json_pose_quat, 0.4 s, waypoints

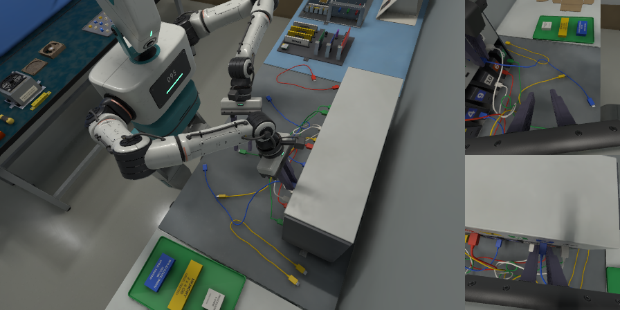R 618 -122 184, 37 -1 -93, 0 -100 1, 16. L 420 -58 180, 22 -53 -82, -93 -37 -1, 37. Base. Camera 712 -481 968, -33 41 -85, 88 46 -13
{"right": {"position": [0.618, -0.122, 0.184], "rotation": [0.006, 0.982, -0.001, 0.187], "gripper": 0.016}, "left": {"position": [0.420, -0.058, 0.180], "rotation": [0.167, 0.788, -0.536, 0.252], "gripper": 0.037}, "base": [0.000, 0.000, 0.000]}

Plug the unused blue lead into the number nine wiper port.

{"right": {"position": [0.620, -0.123, 0.183], "rotation": [0.003, 0.982, -0.002, 0.191], "gripper": 0.000}, "left": {"position": [0.423, -0.058, 0.178], "rotation": [0.169, 0.789, -0.536, 0.250]}, "base": [0.001, 0.000, 0.001]}
